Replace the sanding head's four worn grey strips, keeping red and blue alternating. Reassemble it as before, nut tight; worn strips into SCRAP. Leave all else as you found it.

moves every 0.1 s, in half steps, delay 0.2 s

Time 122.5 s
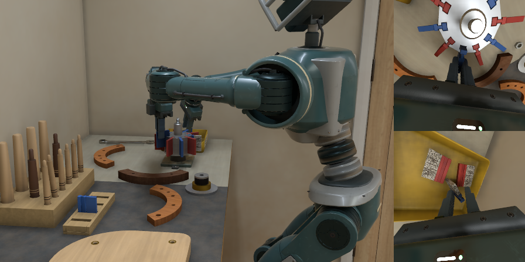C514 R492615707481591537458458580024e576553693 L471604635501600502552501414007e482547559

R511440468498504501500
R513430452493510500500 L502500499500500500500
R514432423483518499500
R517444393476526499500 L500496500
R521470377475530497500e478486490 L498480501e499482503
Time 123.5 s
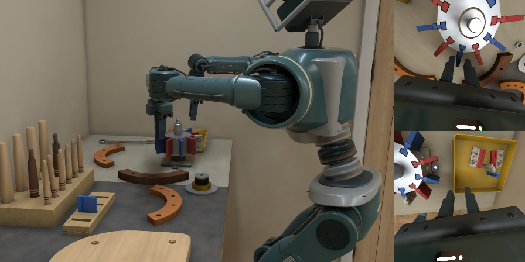C514 R499596669491598518484481597024e572546692 L471602634500600502551501414021e482545559

R516502408483524492500 L466500392500518500500e466498392
R509500438489516493500 L465500385498518501500e475494386
R506500471493508497500 L465500383498518501500e484496386
R502502492497504499500 L465500385500518500500e492498392
R500500500 L464500384500518500500
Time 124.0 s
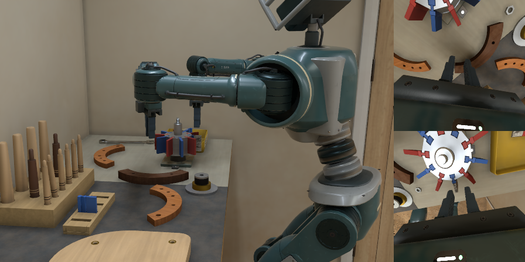C514 R504596643500600501507499600024e564549687 L464597611499600502540502408021e474542536

L465500383497520499500
L464500384497520499500
L465500385498518501500
L465500383500518500500e528498405
L465500383500518500500e533498412
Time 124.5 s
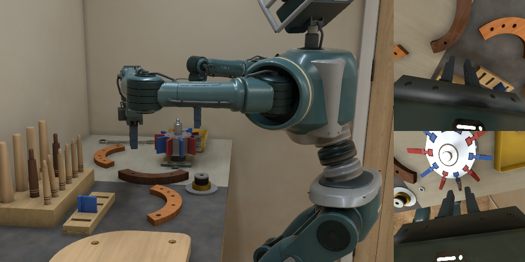C514 R504596641501600500509500600024e563550687 L454597580499600502523502403021e475543507

L464502384498518501500e537500419
L464502384498518501500e539500427
L465498385498520501500
L465500385498520501500
L466502392499518498500
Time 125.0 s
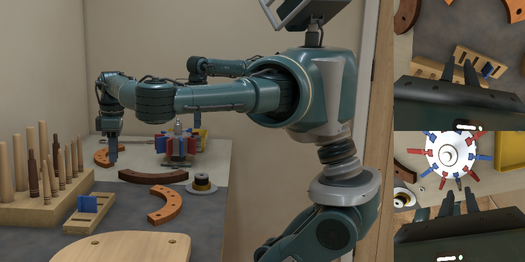C514 R504596642501600500509500600024e563549687 L445597549499600502507502400021e484543484

L470504401499516498500
L480522433498510501500
L490538464498506501500
L497532488
hold
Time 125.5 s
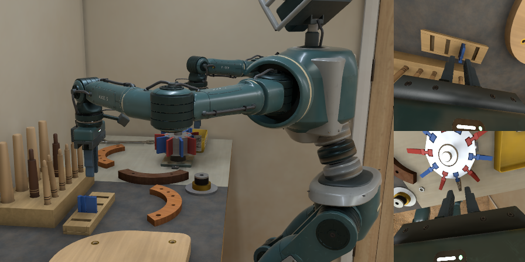C514 R504596641501600500509500600024e563549687 L437599523499600502492501400021e493544472

hold
hold
R500508500 L498506501
R502518499498500501500 L498518501500498500500
R502540499 L500540500
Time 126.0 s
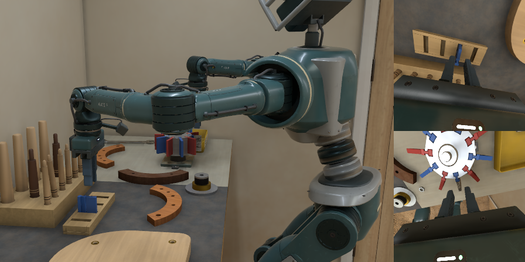C514 R504596642501600500509500600024e563549687 L436603521499600501490501400021e493545471

R500556500 L500556500
R500556500 L500560500
R500544500 L500554500
R500526500 L500534500
R498510501500500500476 L500514500500500500479
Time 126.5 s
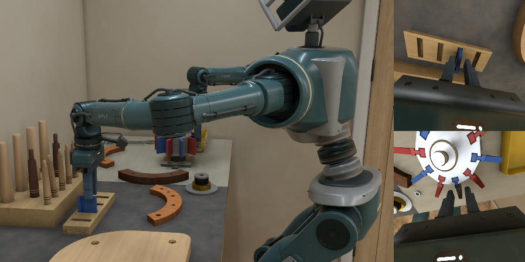C514 R504606641500600499509501600024e564554687 L436614521499600501491501400021e492547472

L500504500
hold
hold
hold
hold
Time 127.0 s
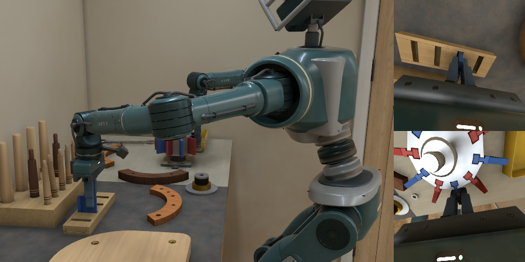C514 R504610641500600499509501600008e565556687 L436618521499600501491501400008e492548473

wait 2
R500498500
R500490500
R500476500
R500446500
R500422500
R500418507501498502500
